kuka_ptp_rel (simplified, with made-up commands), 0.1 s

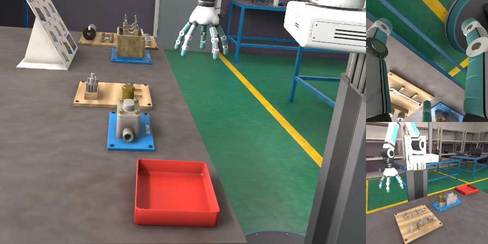R joints 40 32 119 0 29 -130, 404 -290 158, 0 0 -100, 0 100 0, 158, tips 0 -90 147, 85 -28 147, 53 73 147, -53 73 147, -85 -28 147. Torso joints 756. Camera 346 1198 441, 6 -94 -35, -99 -10 9

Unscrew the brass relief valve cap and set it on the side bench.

SET_torso({t1 -9.3})
